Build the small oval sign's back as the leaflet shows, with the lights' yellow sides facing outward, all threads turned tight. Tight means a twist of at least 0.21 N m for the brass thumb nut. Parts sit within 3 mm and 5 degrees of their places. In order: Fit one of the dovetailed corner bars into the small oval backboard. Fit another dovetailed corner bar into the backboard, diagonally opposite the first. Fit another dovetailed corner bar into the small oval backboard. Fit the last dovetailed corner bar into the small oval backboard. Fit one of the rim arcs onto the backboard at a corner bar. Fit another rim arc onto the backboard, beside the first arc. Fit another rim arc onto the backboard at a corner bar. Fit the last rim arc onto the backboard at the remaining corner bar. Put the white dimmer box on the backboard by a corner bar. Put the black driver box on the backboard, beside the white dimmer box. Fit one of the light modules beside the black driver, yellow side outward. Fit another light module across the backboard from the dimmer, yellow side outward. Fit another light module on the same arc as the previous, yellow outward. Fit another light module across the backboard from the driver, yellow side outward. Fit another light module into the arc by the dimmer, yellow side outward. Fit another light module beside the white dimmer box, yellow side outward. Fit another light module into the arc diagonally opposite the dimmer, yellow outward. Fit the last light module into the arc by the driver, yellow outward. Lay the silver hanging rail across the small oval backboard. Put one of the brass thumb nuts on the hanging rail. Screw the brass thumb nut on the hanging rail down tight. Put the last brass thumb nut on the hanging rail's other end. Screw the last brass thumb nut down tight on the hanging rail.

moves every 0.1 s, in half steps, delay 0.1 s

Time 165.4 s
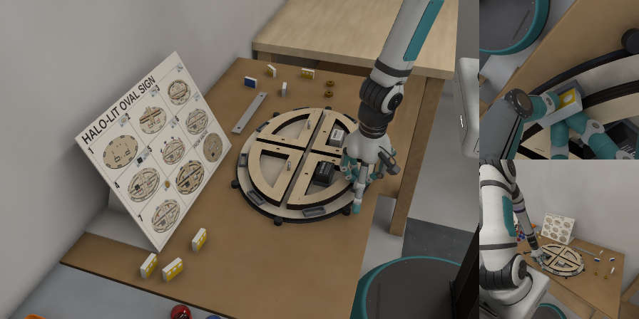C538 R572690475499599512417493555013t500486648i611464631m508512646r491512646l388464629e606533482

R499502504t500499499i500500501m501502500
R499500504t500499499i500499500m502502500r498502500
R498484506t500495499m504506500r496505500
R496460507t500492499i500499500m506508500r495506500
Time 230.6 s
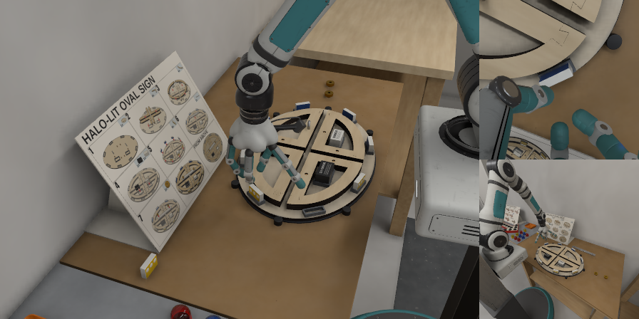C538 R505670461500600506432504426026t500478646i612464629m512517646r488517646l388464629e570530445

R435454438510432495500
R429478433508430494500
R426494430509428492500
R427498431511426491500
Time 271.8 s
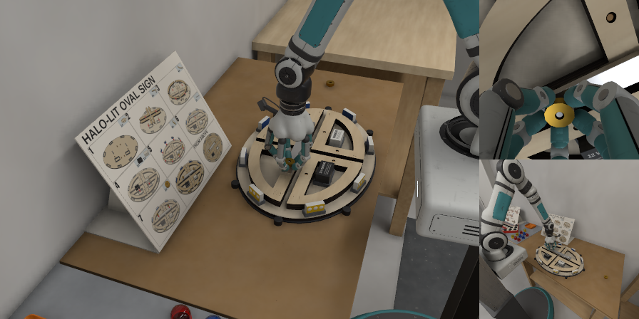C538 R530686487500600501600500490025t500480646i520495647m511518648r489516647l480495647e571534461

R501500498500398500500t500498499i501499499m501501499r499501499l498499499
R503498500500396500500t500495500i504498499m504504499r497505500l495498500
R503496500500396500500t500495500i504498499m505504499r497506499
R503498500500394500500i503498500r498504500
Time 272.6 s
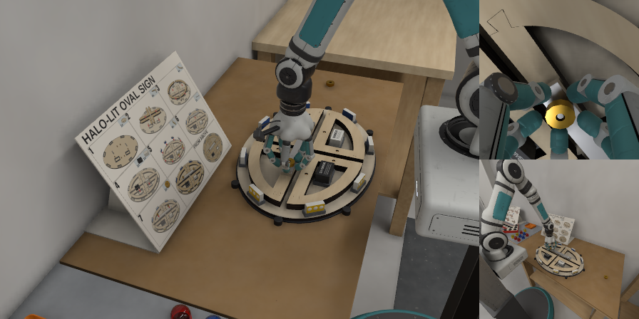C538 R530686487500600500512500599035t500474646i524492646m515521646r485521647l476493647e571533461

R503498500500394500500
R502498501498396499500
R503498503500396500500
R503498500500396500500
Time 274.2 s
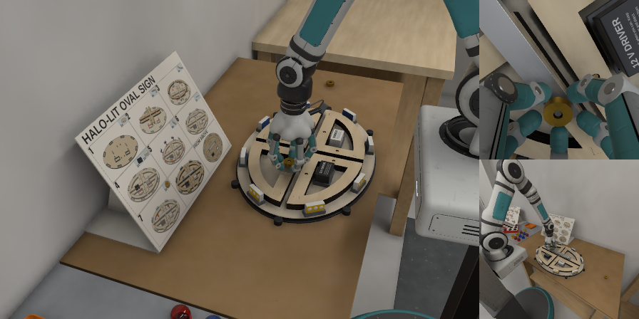C538 R530685487500600500488500401035t500474646i524492646m515521646r485521647l476492647e572533461

R500500500500396500500
R502500501500396500500
R503498500500396500500
R503498500500422500500
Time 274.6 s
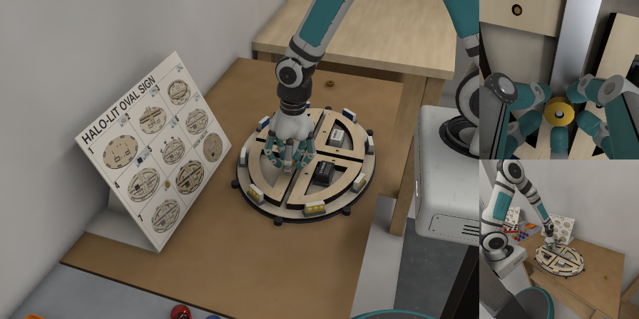C538 R530686487500600500561500421035t500474646i524492646m515521646r485521647l476492647e571533461

R503498500500464500500
hold
hold
hold
hold
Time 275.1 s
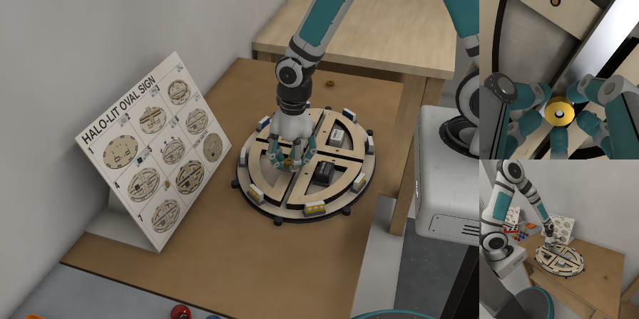C538 R530685487500600500573500431035t500474646i524492646m515521646r485521647l476492647e571533461

R503500503
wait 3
Rt500503500i497501500m498497500r502497500l504501500
Rt500504500i496501500m497496500r503496500l505502500
Rt500504500r503496500l505502500
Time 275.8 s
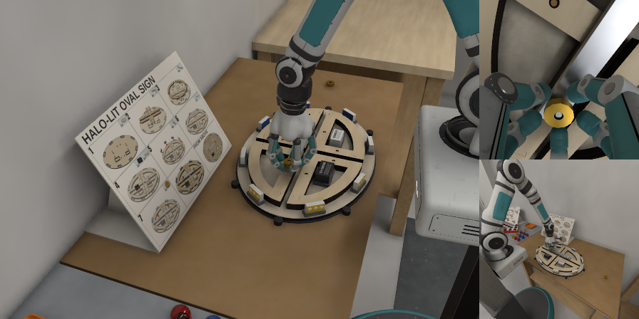C538 R530686487500600500573500431032t500476646i523492646m514520647r486520647l477492647e571533462

R503498500500504500500t500504500i496501500m497496500r503496500l505502500
R503498500500516500500t500504500i496502500m497496500r503496500l505502500
R503498500500534500500t500504500i496502500m497496500r503496500l501500499
R503500500500566500500t500501500i498501499m499498499r501498499l504501498
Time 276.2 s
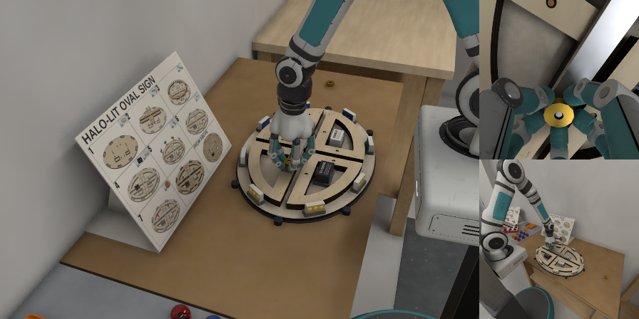C538 R530685487500600500567500425024t500480647i520493647m512516647r489516647l481494648e572533461

R503500500500592500500t500504497i494502496m496495496r504494496l509502495
R502500501500604500500t500507496i490504494m493492494r506491494l514503494
R502500501500606500500t500509495i488504493m492490493r507489493l515504492
R504498501500606500500t500508496l514503493
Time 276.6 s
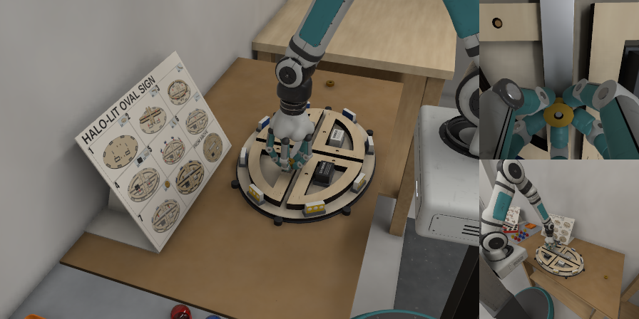C538 R530686487500600500505500400021t500481646i519494646m511515646r489515647l482495647e571534462

R504498501502608501500
R503498500500608500500m492491494
R503498500500606500500l514502493
R504498501500606500500
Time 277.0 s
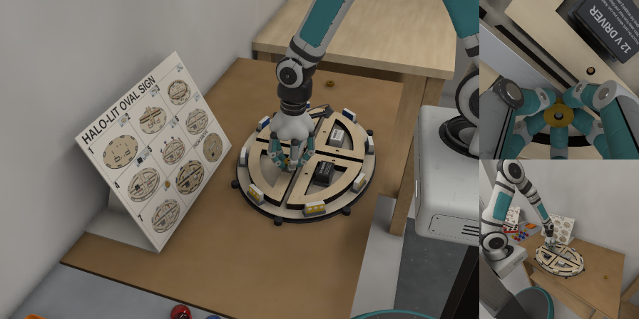C538 R530686487500600500432500426021t500481646i518494646m511515646r489515646l482495647e571534462

R504498501500606500500
R504498501500608500500
R504498501500608500500
R503498500500606500500
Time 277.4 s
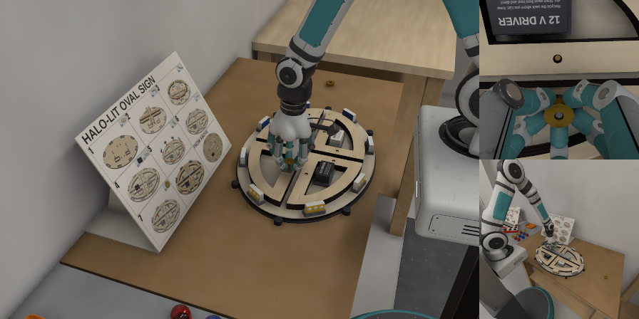C538 R530686487500600500400500497021t500481646i519494646m511515646r489515646l482495647e571533462

R503498500500606500500
R504498501500606500500
R503498500499606502500
R503498500499608502500
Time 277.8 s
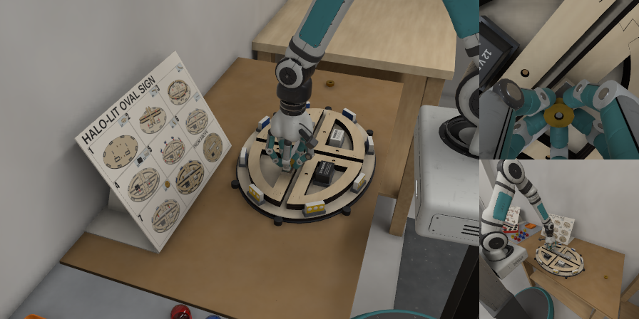C538 R530686487500600500428500569021t500481646i519494646m511515646r489515646l482495647e571534462

R503498500500608500500i489502495l514501493
R503498500500606500500
R503498500500606500500
R503498500500606500500
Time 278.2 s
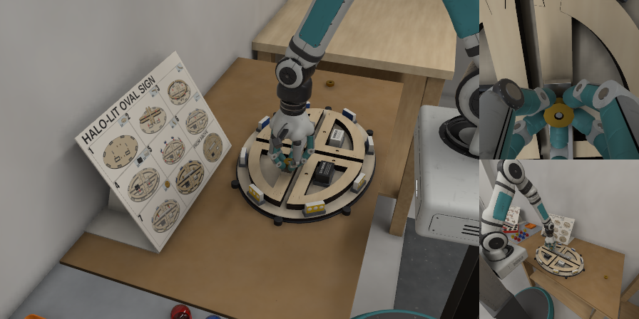C538 R530686487500600500499500600021t500481646i519494646m511515646r489515646l482494647e571534462

R503498500500606500500
R503498500500608500500i488502494m491492494r507491494
R503498500500608500500
R503498500500606500500
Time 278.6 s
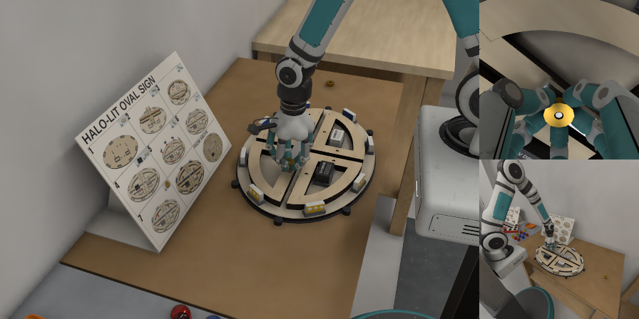C538 R530686487501600500571500570021t500481646i519493646m511515646r490515646l482494647e571534462

R503498500502606501500
R503498500502606501500
R502498501500606500500
R502498501500588500500
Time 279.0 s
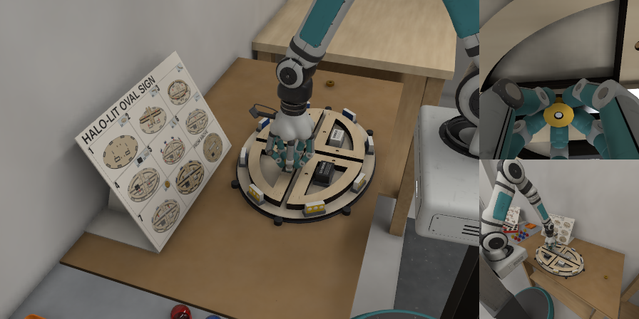C538 R530686487500600500600500499021t500481646i519493646m511514646r490515646l482494647e571534462

R502498501500546500500
hold
hold
Rt500506497i491502496m493494496r505493496l512501495
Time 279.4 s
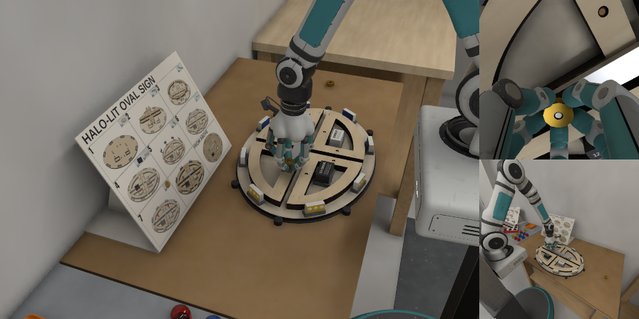C538 R530686487500600500595500469021t500481646i519493646m511515646r489515646l482494647e571534462

R502498501500498500500t500502499i496501498m497498498r502497498l505500498
R502498501500494500500t500499500i501500500m501500500r500501500l499500500
R502498501500482500500
R503498500500448500500t500499500i501499500m501500500r500501500
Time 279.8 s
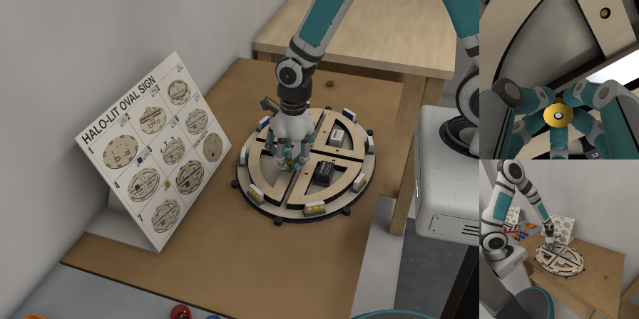C538 R530686487500600500597500476024t500479646i520494646m512516646r488516647l480494647e571534462

R503498500500414500500t500499500i501499500m501501500l499500500
R503498500500400500500t500497500i502499500m502502500r499502500l498499500
R503500500500396500500t500496500i503499500m502504500r498503499l497499500
R503500500500394500500
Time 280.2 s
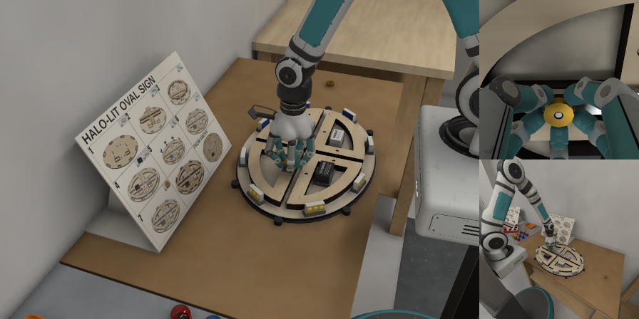C538 R530686487501600500590499543029t500476646i522492646m513518646r487518647l479493647e571534462

R503498500499396502500t500499500m502502500l497499500
R503498500499396502500i501500500m501501500r499502500
R503498503500396500500i501500500m501501500l498499499
R502498501500396500500
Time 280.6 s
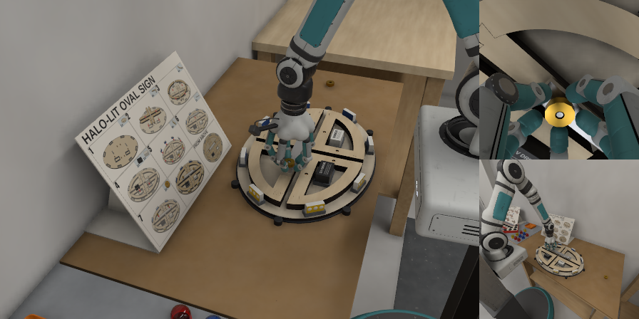C538 R530686487500600500533500594033t500475646i523492646m515520646r486520646l476492647e571534462

R500498500500396500500t500499500
R503498500500394500500
R503500500500394500500
R503500500500396500500
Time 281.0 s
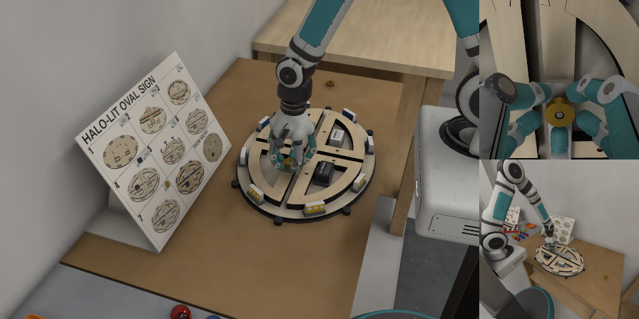C538 R530686487500600500457500590035t500474646i524492646m515520647r486521646l475492646e571534462

R502498501500396500500
R502498501500396500500
R503498500500396500500
R503498500500396500500
